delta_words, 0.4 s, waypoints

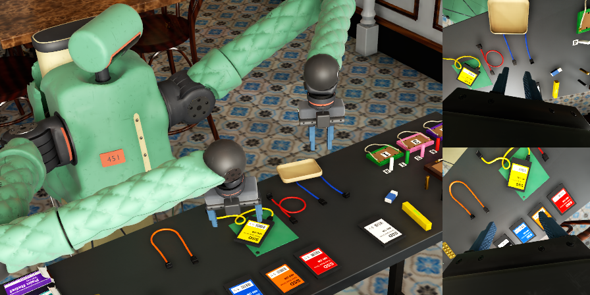R -35 958 1167, 7 96 29, 100 -7 0, 90. L 188 953 1441, 0 100 0, 100 0 1, 32. Camera 1118, -4 55 84, 100 7 0

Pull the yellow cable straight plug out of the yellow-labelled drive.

R right 9 down 70 away 72 tipaway 13 cw 20 L left 119 down 75 near 73 cw 21
